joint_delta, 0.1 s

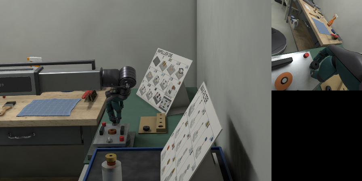R joints 33 90 217 32 -107 -118, 625 -272 992, 3 -2 -100, 1 100 -2, 30, tips 15 25 122, 23 69 123, 6 70 123, -8 29 68, -17 31 60. Torso joints 700. Base. Camera -135 -1651 1573, 51 81 -28, 84 -54 -4

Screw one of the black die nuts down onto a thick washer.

R487500521464437408499t500500500i500499500r500500499l500500500 B500500500
